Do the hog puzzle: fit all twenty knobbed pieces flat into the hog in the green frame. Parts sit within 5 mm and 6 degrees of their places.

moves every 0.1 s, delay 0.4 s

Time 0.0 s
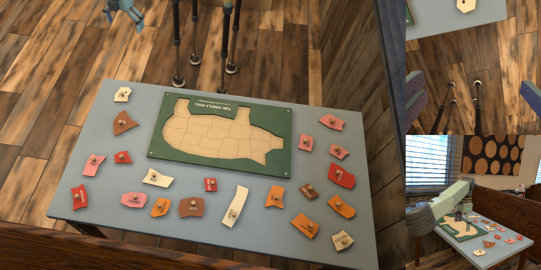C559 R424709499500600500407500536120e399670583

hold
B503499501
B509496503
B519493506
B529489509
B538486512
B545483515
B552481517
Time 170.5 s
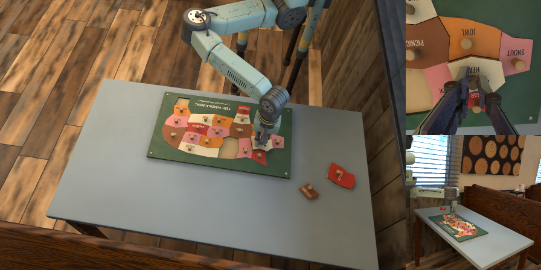C559 R552754398500600500597500476012e492681464

hold
hold
R500501500
R500504500
R500506500
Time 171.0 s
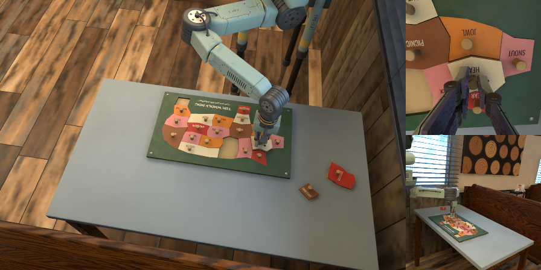C559 R552755398500600500597500476012e492681464

R500506500
R500505500
R500504500
hold
hold
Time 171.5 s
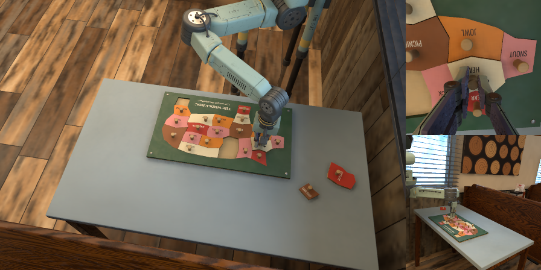C559 R552757398500600501597500476012e492682464

R500500500500500500510
R500500500499500500509
hold
hold
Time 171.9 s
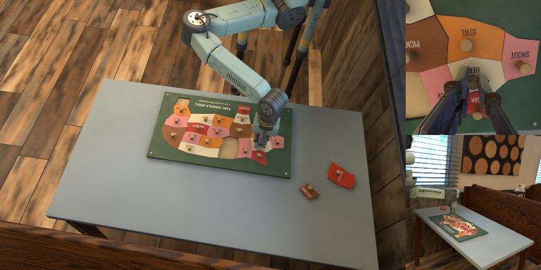C559 R552757398500600500597500476012e492683464

hold
hold
R501487500501500500507
R503475499
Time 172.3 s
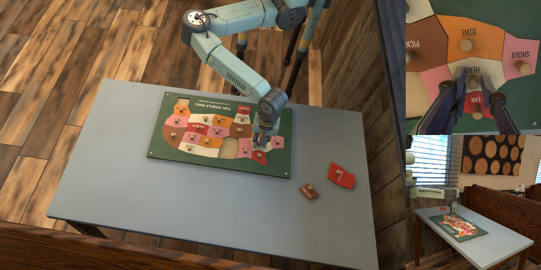C559 R552757398500600499597500476021e492683464

R511476495500501500500
R521486491
R533494486
R541497482
R548499479
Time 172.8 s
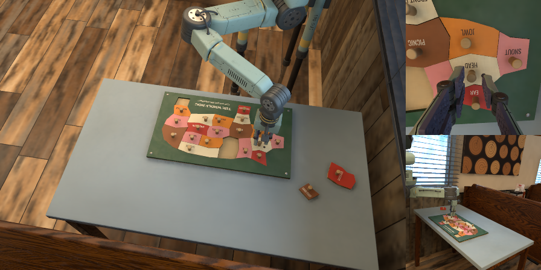C559 R554750397500600500597500475028e493679463

R552500478
R553500478500501500500
R553500478e538505460
R553500477499501499500
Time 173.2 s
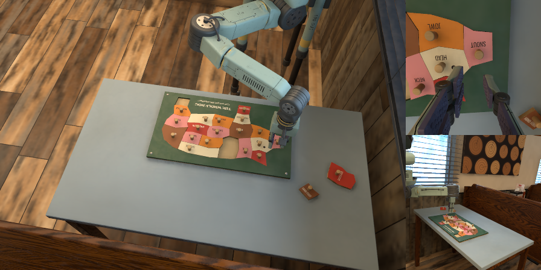C559 R567748391500600500597500475028e499678453

R553501478
R551501478
R547502480
R541504483499501500500
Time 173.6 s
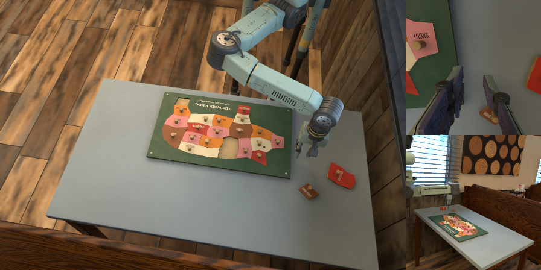C559 R593748380500600501596500474028e518679430

R532507486
R521507490
R513507494
R506504498
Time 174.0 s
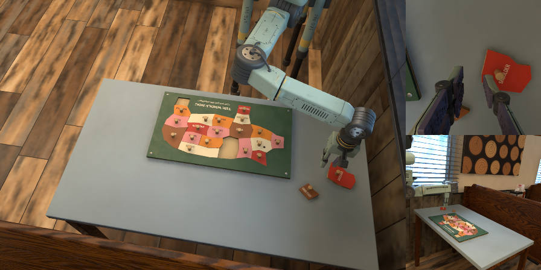C559 R611749372500600501596500473028e532680421

hold
hold
hold
R500508499
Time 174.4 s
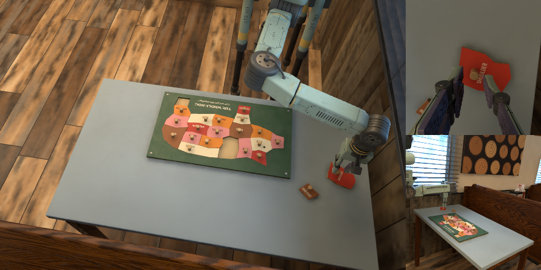C559 R619752369500600500596500473028e543682416

R500515499
R501517500
R501513500500500500495
R500509500
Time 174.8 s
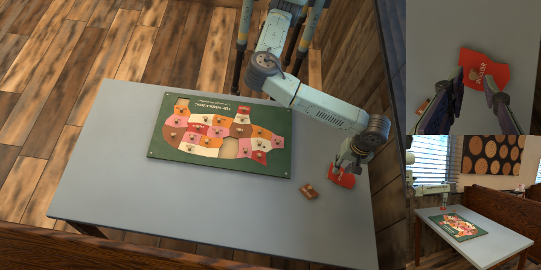C559 R619752369500600500596500473028e543682416

R500504500
R500501500
hold
R500500500500500500485
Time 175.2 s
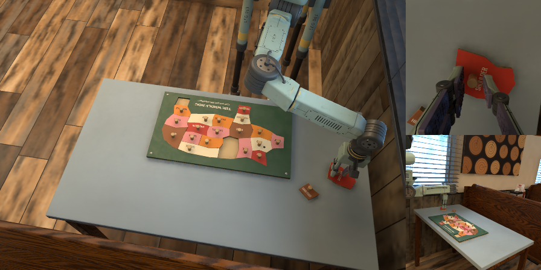C559 R619759369500600500596500473023e543685415

hold
hold
hold
hold
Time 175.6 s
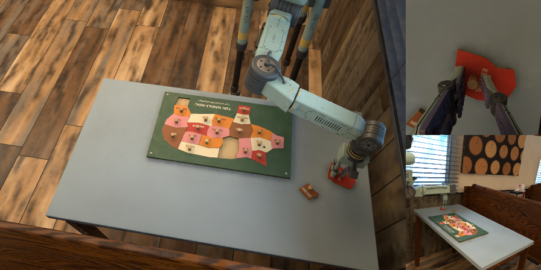C559 R619759369500600500596500473020e543686415

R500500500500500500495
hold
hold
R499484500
